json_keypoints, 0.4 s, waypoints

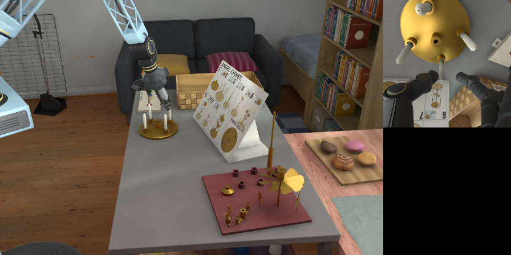R 748 5 116, 31 0 -95, 23 97 8, 35, tips 0 -30 175, 30 119 162, 0 28 178, -30 117 163. Camera -63 -1254 798, 53 70 -48, 79 -61 -2
{"arm": {"points": [710.3, 4.3, 229.5, 741.4, -21.9, 113.4, 754.3, 31.1, 117.7], "thumb": [0.0, -29.8, 175.3], "index": [30.3, 118.9, 161.9], "middle": [0.0, 28.2, 177.8], "ring": [-30.3, 117.3, 163.3]}}

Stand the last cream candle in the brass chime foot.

{"arm": {"points": [670.3, 59.7, 253.9, 694.1, 33.6, 135.9, 707.5, 87.5, 139.8], "thumb": [0.0, -30.4, 175.6], "index": [30.3, 124.9, 157.1], "middle": [0.0, 28.4, 177.5], "ring": [-30.3, 125.4, 156.1]}}
